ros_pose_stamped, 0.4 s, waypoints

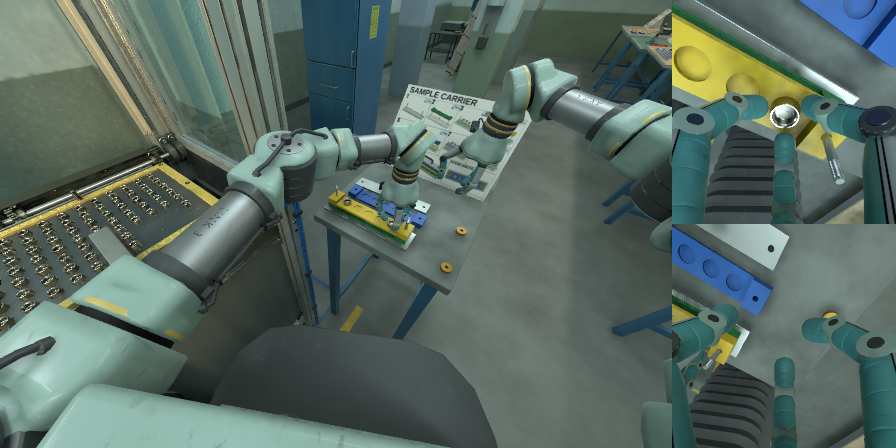R 641 -248 159, 6 13 -99, -48 -86 -14, 48, tips 0 -47 147, 21 12 146, -21 13 146. L 572 -90 62, 0 0 -100, 52 -85 0, 30, tips 0 24 146, 20 -11 146, -20 -11 146. Base. Head 8 47. Camera 107 9 532, 67 10 -74, 14 -99 0
right_pose: {position: {x: 0.6409, y: -0.2484, z: 0.1592}, orientation: {x: -0.965, y: 0.251, z: -0.013, w: 0.072}}
right_gripper: {position: 0.0484}
right_thumb: {thumb_x: 0.0000, thumb_y: -0.0473, thumb_z: 0.1468}
right_index: {index_x: 0.0212, index_y: 0.0124, index_z: 0.1461}
right_middle: {middle_x: -0.0212, middle_y: 0.0127, middle_z: 0.1464}
left_pose: {position: {x: 0.5724, y: -0.0898, z: 0.0617}, orientation: {x: 0.963, y: 0.270, z: 0.000, w: 0.001}}
left_gripper: {position: 0.0305}
left_thumb: {thumb_x: 0.0000, thumb_y: 0.0237, thumb_z: 0.1462}
left_index: {index_x: 0.0197, index_y: -0.0114, index_z: 0.1460}
left_middle: {middle_x: -0.0203, middle_y: -0.0113, middle_z: 0.1460}
base: {forward: 0.0000, left: 0.0000, turn_left: 0.000}
head: {pan: 0.140, tilt: 0.821}

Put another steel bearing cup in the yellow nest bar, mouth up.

right_pose: {position: {x: 0.6407, y: -0.2483, z: 0.1595}, orientation: {x: -0.965, y: 0.251, z: -0.014, w: 0.072}}
right_gripper: {position: 0.0480}
right_thumb: {thumb_x: 0.0000, thumb_y: -0.0472, thumb_z: 0.1468}
right_index: {index_x: 0.0212, index_y: 0.0123, index_z: 0.1461}
right_middle: {middle_x: -0.0211, middle_y: 0.0126, middle_z: 0.1461}
left_pose: {position: {x: 0.5381, y: -0.0481, z: 0.1343}, orientation: {x: 0.951, y: 0.310, z: 0.000, w: 0.001}}
left_gripper: {position: 0.0309}
left_thumb: {thumb_x: 0.0000, thumb_y: 0.0234, thumb_z: 0.1462}
left_index: {index_x: 0.0200, index_y: -0.0114, index_z: 0.1460}
left_middle: {middle_x: -0.0206, middle_y: -0.0116, middle_z: 0.1461}
head: {pan: 0.138, tilt: 0.821}
